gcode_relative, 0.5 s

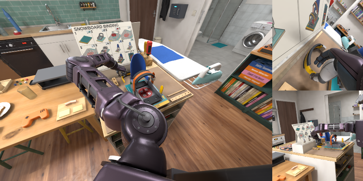R 303 -648 60, 2 -2 -100, -79 -61 0, 25, tips 13 21 105, 20 58 105, 5 58 106, -8 34 55, -18 33 50. Base. Head -78 46. Camera 68 -82 512, 14 -68 -72, -98 -20 0

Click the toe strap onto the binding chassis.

G91 G1 X0.1 Y-0.4 Z-18.9 A0.0 B0.0 C0.0 S24.8
